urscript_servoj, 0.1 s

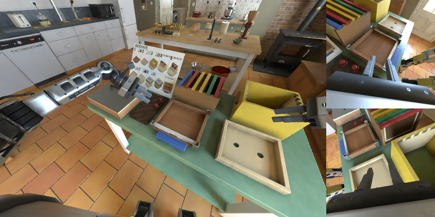R joints 14 67 -1 92 -78 77 -54, 459 -385 192, 39 57 -73, 83 -56 0, 44. L joints 58 47 -57 82 -63 71 -70, 499 145 178, 0 -80 -59, -100 1 -1, 30. Torso joints 439. Base. Head 9 46. Camera 120 12 514, 69 11 -72, 15 -99 0
servoj([0.2358, 1.1736, -0.0214, 1.6054, -1.3531, 1.3358, -0.9369]) # right
rq_move(154) # right
servoj([1.0062, 0.8279, -0.9988, 1.4350, -1.1010, 1.2400, -1.2190]) # left
rq_move(186) # left
set_torso([0.439])
set_base([0.000, 0.000, 0.0000])
set_head([0.1556, 0.8024])

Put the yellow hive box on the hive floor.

servoj([0.5325, 1.0810, -0.2127, 1.4161, -1.4624, 1.4864, -1.0187]) # right
servoj([1.0395, 0.8670, -1.0002, 1.3903, -1.0520, 1.2435, -1.2307]) # left
set_torso([0.440])
set_base([0.000, 0.000, -0.0003])
set_head([0.1530, 0.8019])
